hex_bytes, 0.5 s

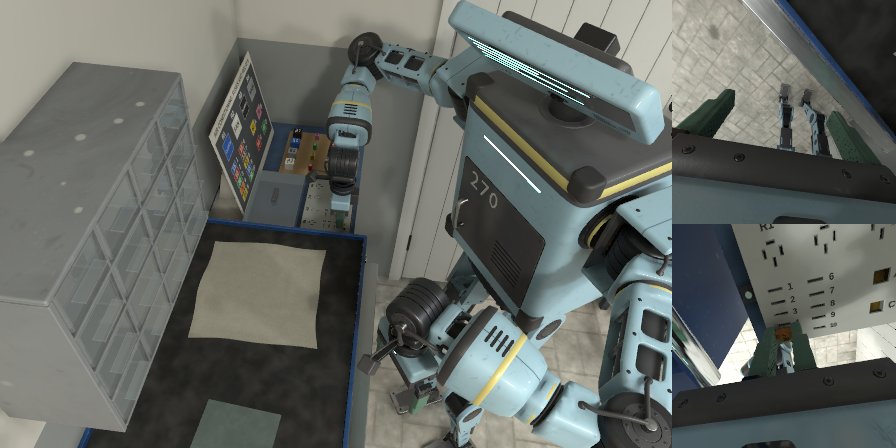R 61 1050 997, 1 100 0, 11 0 99, 18. L 149 847 434, 0 100 0, -41 0 91, 110. Base. Camera 1098, 3 73 68, 100 -5 0

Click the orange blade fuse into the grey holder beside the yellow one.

8157FE867800800800FFF800800800800800800000800800800
